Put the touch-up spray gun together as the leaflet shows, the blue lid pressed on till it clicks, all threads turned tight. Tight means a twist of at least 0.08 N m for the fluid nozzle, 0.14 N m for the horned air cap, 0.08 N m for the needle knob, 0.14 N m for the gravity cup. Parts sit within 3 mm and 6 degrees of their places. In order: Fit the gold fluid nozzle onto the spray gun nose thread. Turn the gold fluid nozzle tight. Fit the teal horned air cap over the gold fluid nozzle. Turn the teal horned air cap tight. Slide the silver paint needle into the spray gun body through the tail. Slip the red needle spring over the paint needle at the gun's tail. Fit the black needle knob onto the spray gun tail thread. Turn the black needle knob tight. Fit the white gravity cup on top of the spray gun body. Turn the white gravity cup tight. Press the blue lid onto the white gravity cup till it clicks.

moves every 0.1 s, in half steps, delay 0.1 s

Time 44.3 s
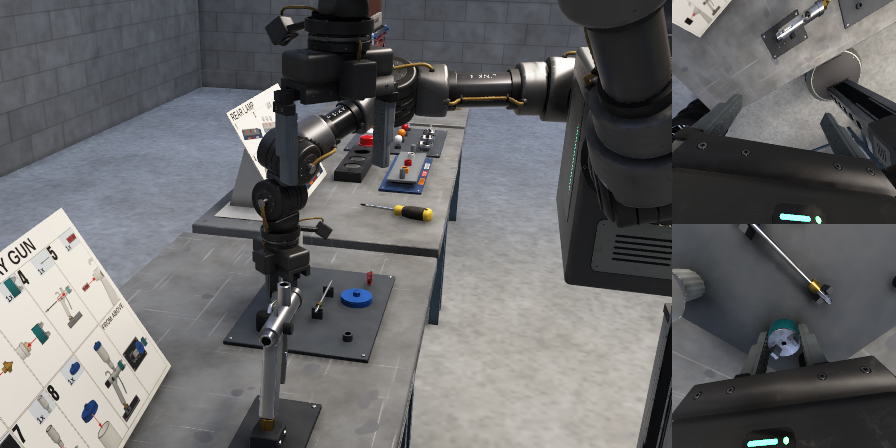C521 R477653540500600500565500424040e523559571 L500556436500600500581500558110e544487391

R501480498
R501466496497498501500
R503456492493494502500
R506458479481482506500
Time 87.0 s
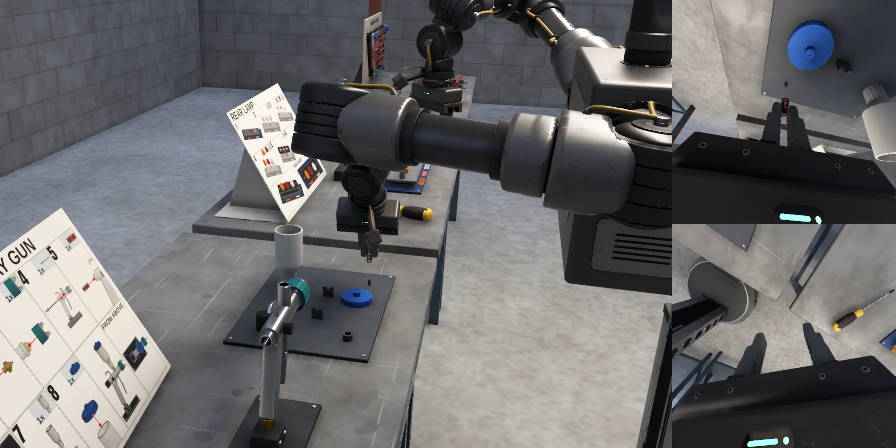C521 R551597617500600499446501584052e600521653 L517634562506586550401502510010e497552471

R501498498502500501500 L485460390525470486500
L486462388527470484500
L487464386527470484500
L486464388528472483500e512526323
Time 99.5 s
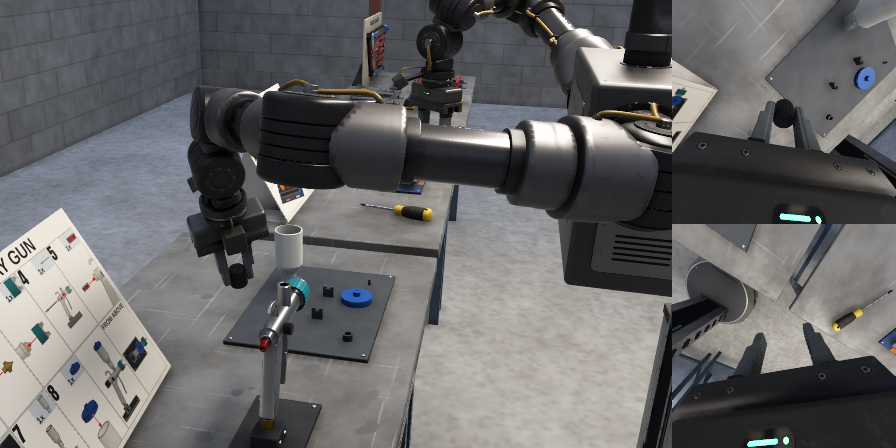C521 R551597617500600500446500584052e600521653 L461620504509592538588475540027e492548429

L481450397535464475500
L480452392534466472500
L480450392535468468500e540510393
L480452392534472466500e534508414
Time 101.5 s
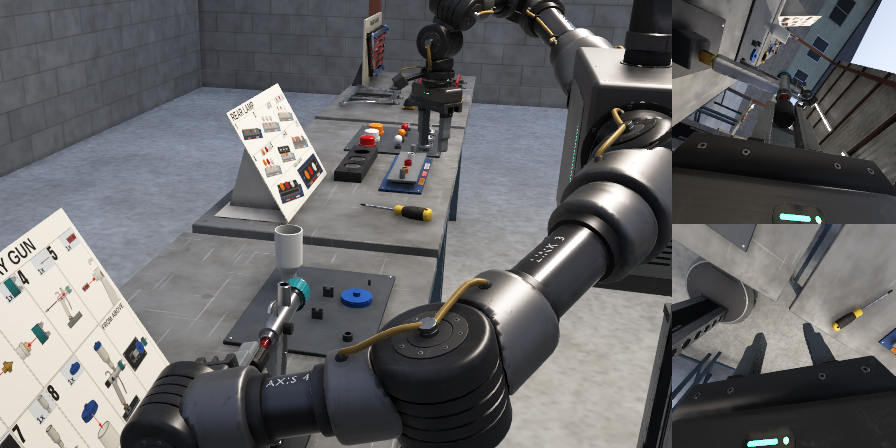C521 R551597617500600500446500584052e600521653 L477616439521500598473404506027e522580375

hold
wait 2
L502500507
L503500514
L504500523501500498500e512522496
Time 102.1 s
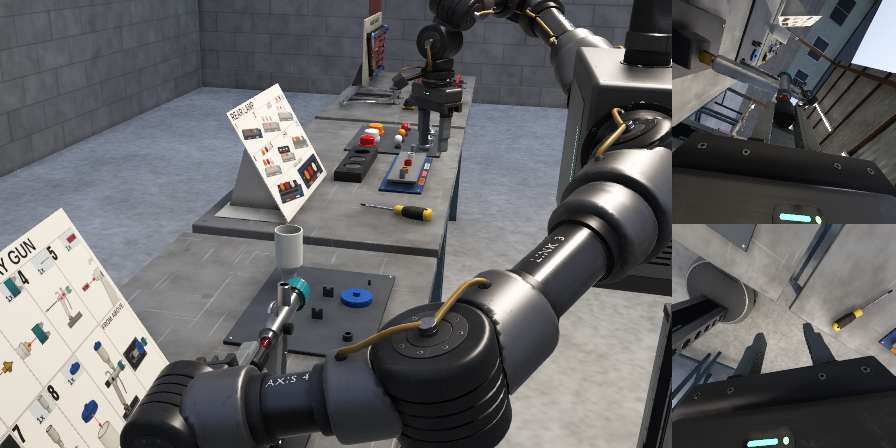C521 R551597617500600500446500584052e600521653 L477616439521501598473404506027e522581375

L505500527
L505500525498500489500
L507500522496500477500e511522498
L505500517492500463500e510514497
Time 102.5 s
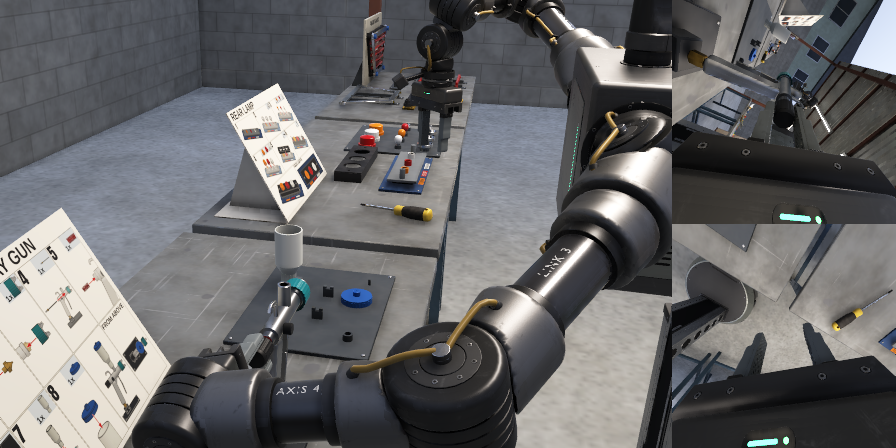C521 R551597617500600500446500584052e600521653 L478616445521500598467406507027e525587375

L502500511490500452500e506510500
L501500509491500456500
L502500507493500467500
L502500507
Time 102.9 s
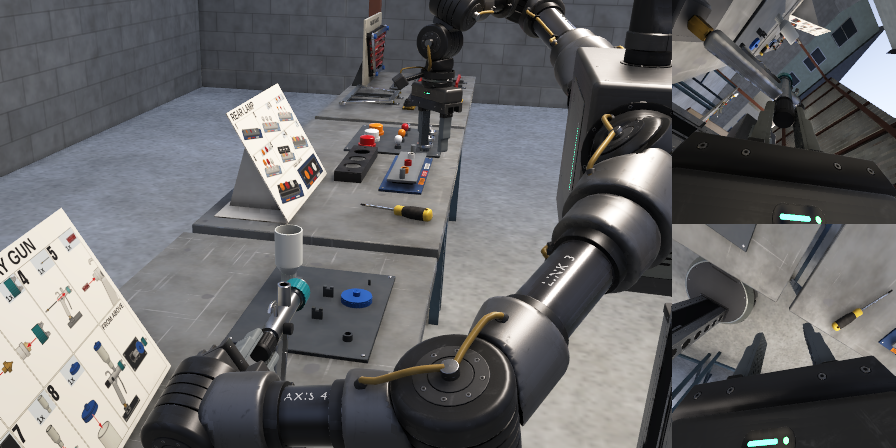C521 R551597617500600500446500584052e600521653 L478616448521500598440421513027e526589375

L502500505
L501500503502500511500
L501500503507500528500
L501500503513500562500
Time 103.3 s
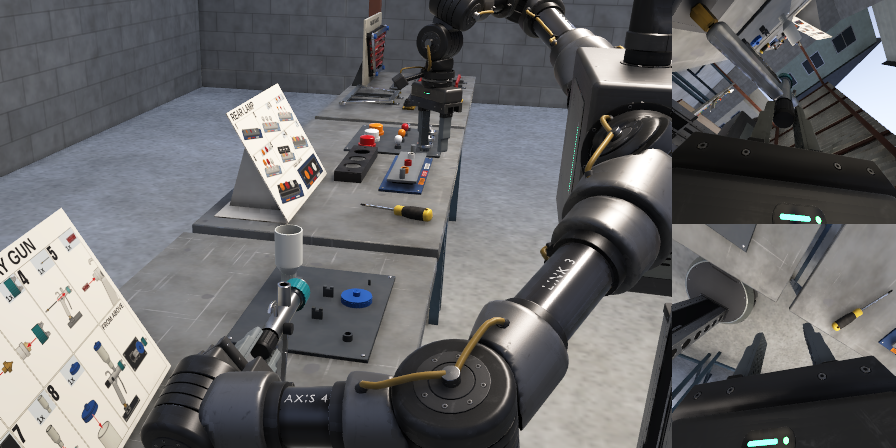C521 R551597617500600500446500584052e600521653 L478616448521500598439422513027e526590375

L501500503520500595500
L501500503524500609500
L501500503524500613500
L501500503523500615500
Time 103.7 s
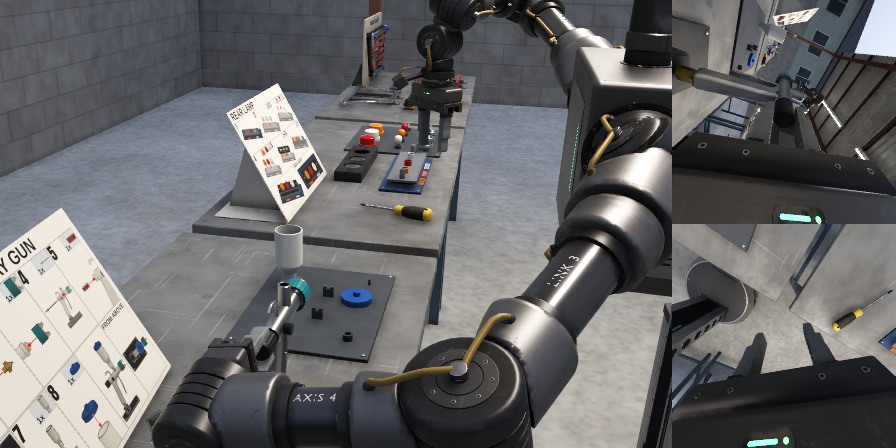C521 R551597617500600500446500584052e600521653 L478616448521500598494400501027e528587372

L501500503524500613500
L501500503524500613500
L501500503525500616500
L501502503525500616500
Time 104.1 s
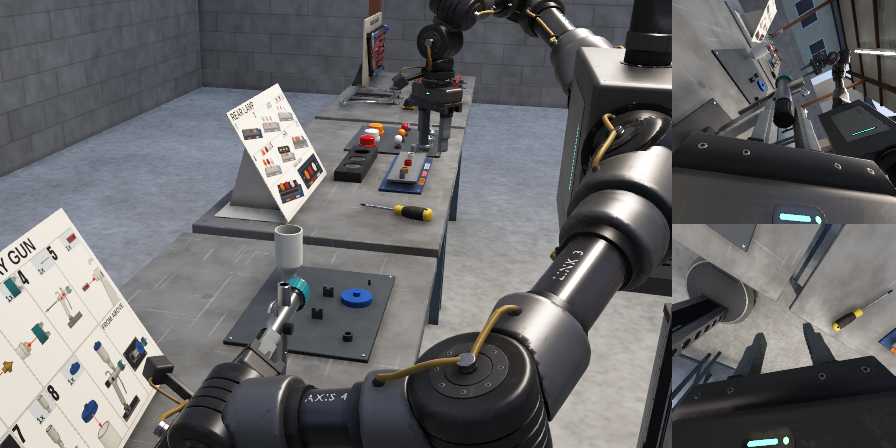C521 R551597617500600500446500584052e600521653 L478616448521500598570430485027e530584370

L501502503524500613500
L501502503524500613500
L501502503524500613500
L501502503523500615500
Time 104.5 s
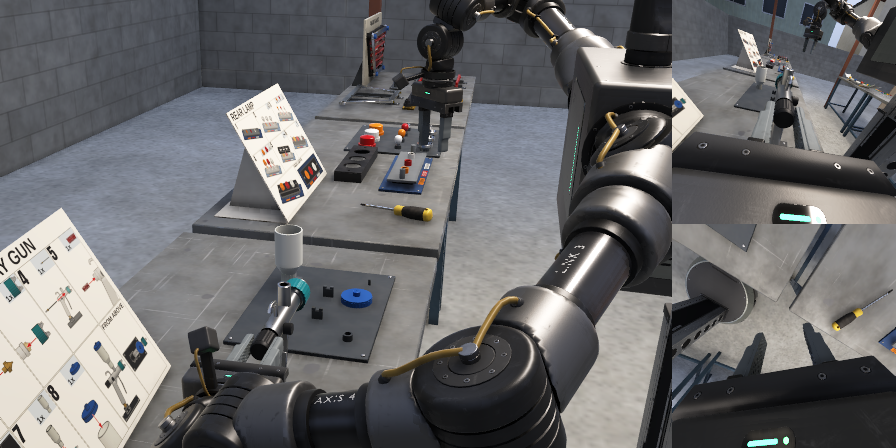C521 R551596617500600500446500584052e600521653 L479616448521500598596518480026e531581368

L501502503523500615500
L501502503523500615500
L501502503524500613500
L501502503524500613500
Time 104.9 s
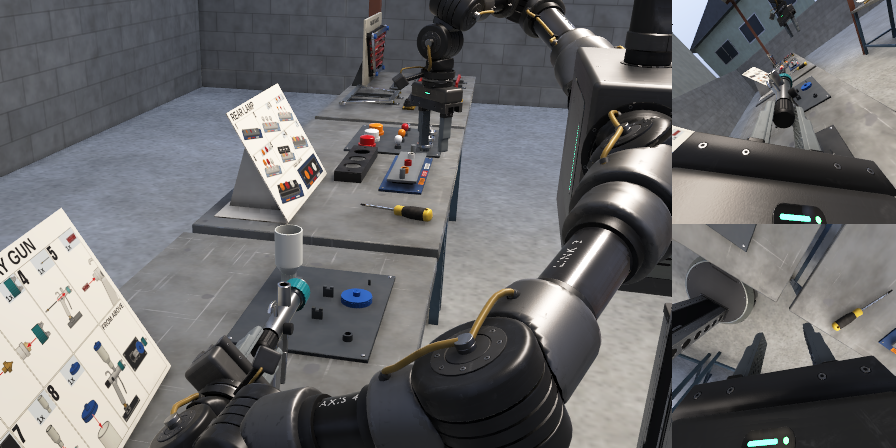C521 R551597617500600500446500584052e600521653 L479616448521500598558581488026e530579367

L499502502524500613500
L499502502524500613500
L499502502525500616500
L499502502524500613500
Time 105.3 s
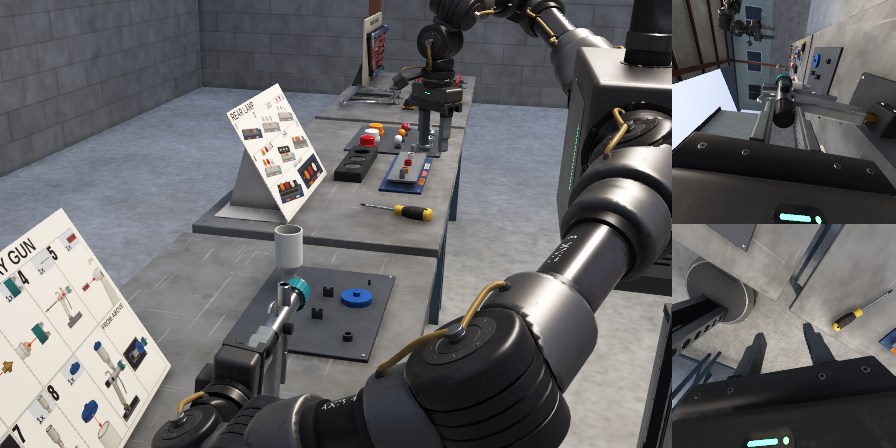C521 R551597617500600500446500584052e600521653 L479616448521500598479598505026e529578368

L499502502524500613500
L499500502524500613500
L499500502526500614500
L499500502524500613500e481498516
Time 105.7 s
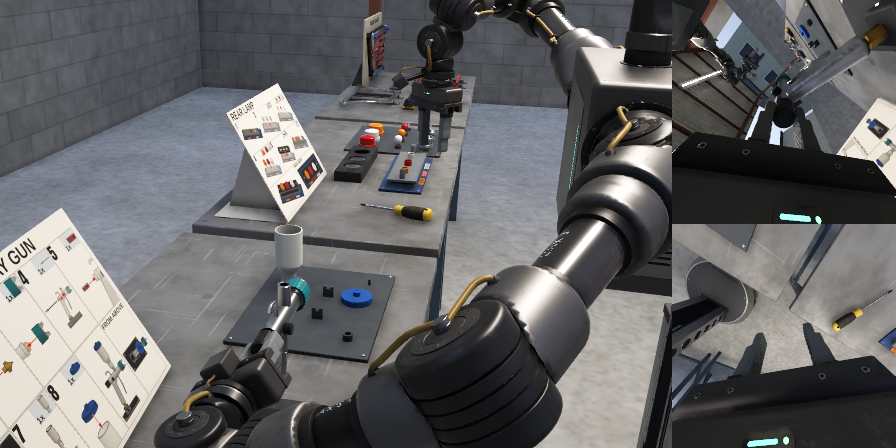C521 R551597617500600500446500584052e600521653 L479616448521500598410538519026e527576369

L499500502524500613500
L499500502524500613500
L499500502524500613500
L499500502524500613500
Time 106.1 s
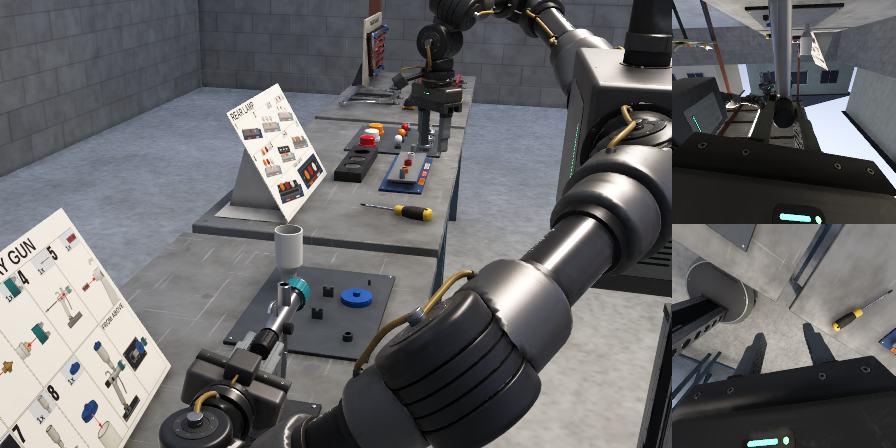C521 R551597617500600500446500584052e600521653 L479616448521500598413454519026e523576373

L499500502523500605500
L502500501514500565500
L502500501504500523500
hold
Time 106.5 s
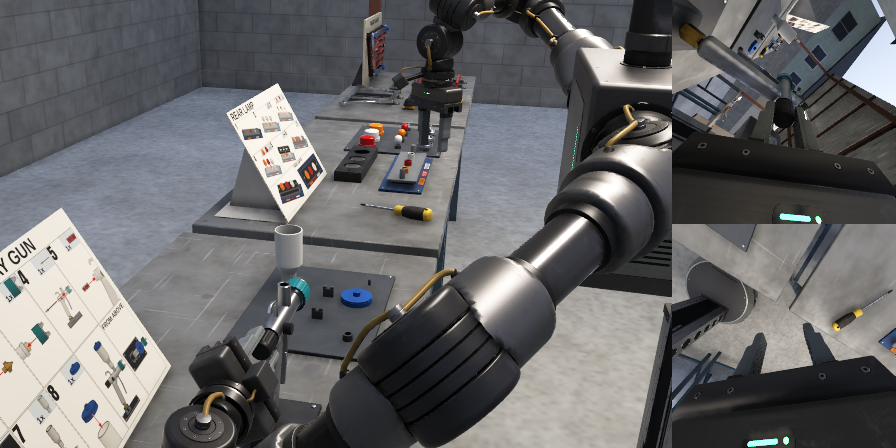C521 R551597617500600500446500584052e600521653 L478616448521500598455411510026e521577375

hold
L502500501500500500512
hold
hold
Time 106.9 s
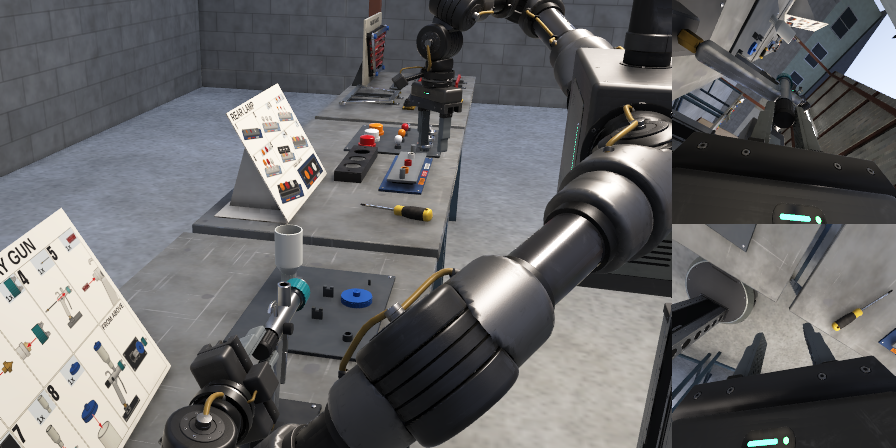C521 R551597617500600500446500584052e600521653 L479616449521500598456411509038e521577375

L500500500
L498500499497500490500
L498500499488500451500
L500500500481500408500
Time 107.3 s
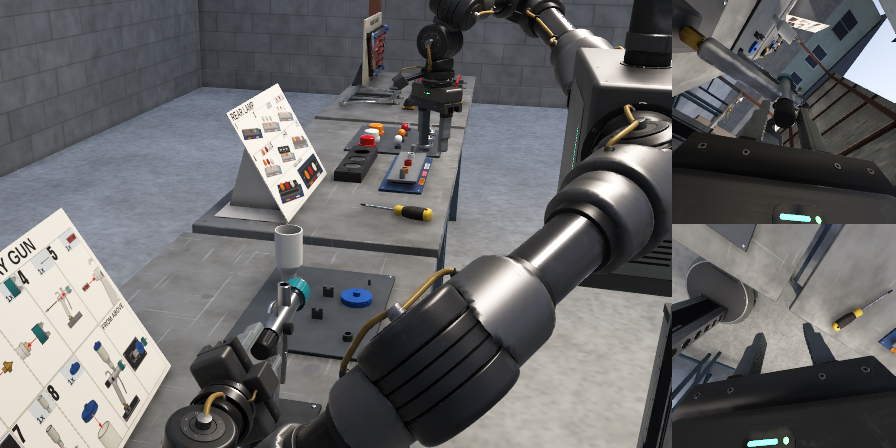C521 R551597617500600500446500584052e600521653 L478616449521500598443419512038e521576374

L502500501477500385500
L503500499473500381500
L500500500473500381500
L498500499473500381500
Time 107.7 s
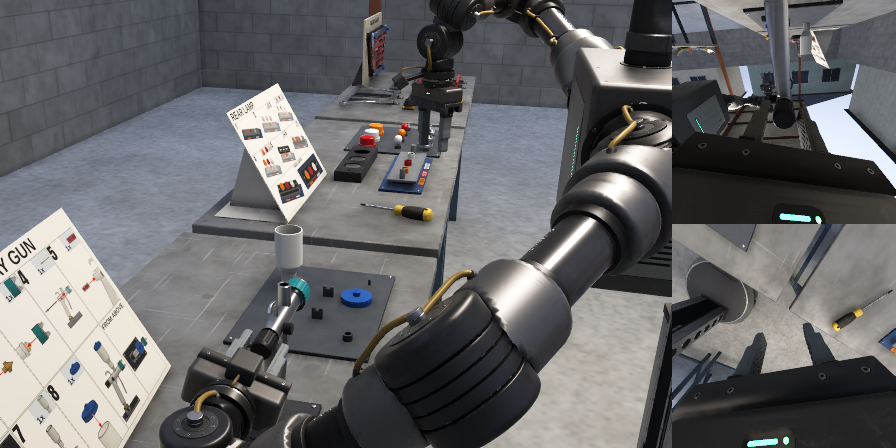C521 R551597617500600500446500584052e600521653 L479616449521500598402494521038e525576371

L500500500475500382500
L500498500473500381500
L501500498475500384500
L500500500475500384500
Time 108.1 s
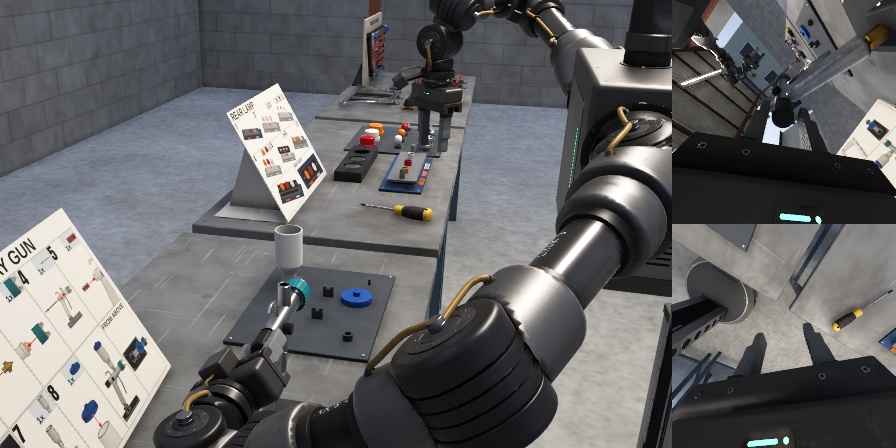C521 R551597617500600500446500584052e600521653 L478616449521500598427566516038e527577369

L500500500473500381500
L500500500473500381500
L500500500473500381500
L500500500475500384500
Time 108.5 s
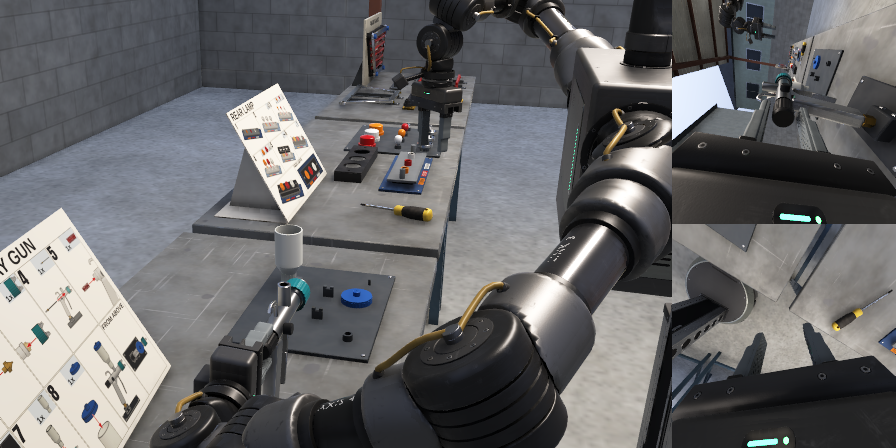C521 R551597617500600500446500584052e600521653 L479616449521500598515599497038e529579368

L500500500475500382500
L500500500475500382500
L500498500473502381500
L500498500473502383500
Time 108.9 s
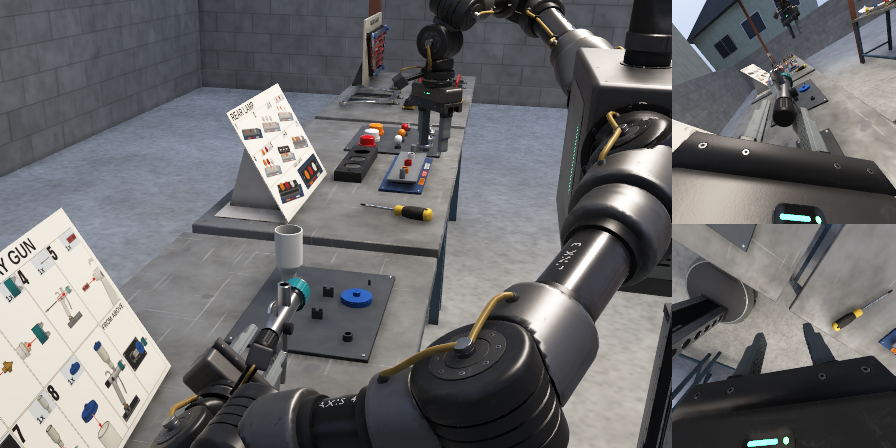C521 R551597617500600500446500584052e600521653 L479616448521500598585549482038e530581368

L500500500475500384500
L502500501473500381500
L502500501473500381500
L500500500473500381500e495508507
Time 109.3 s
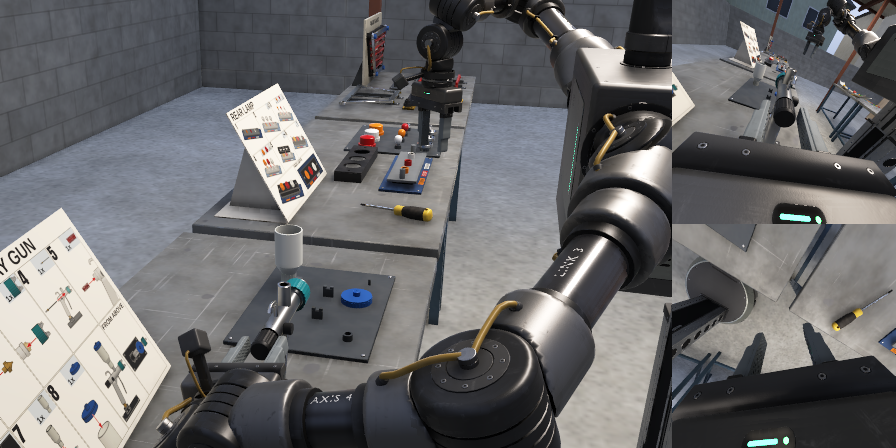C521 R551597617500600500446500584052e600521653 L479616448521500598591463481038e530584369

L500500500475500382500
L500500500475500382500
L500500500475500382500
L500500500475502382500
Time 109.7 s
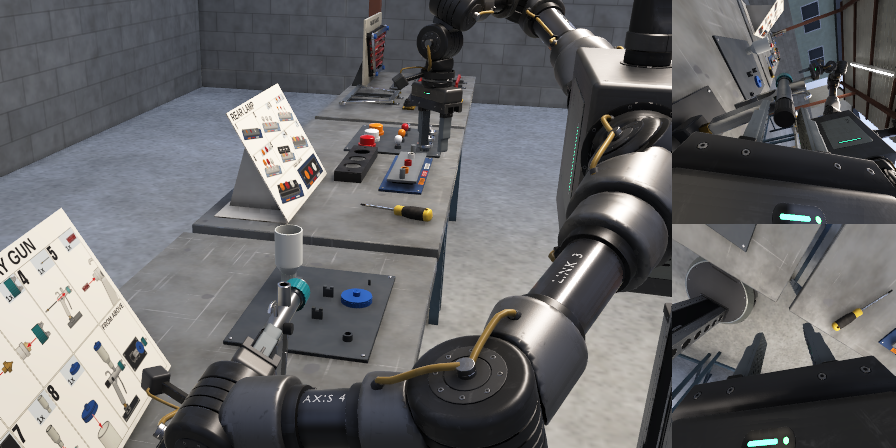C521 R551597617500600500446500584052e600521653 L478616448521500598538408492038e529586371

L502500501475502382500
L501498503477500389462
L502500501483500430500
hold
